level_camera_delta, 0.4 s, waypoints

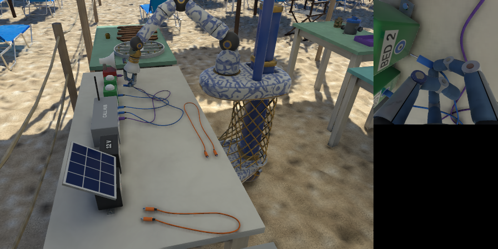R -333 695 1488, -26 96 -6, 94 26 20, 13, tips 0 29 102, 8 0 137, -7 0 137. Base. Camera 735, 0 54 84, 100 -1 0

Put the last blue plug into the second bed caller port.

R495501498500500500499t500499499i485499491m515498491 B500500500
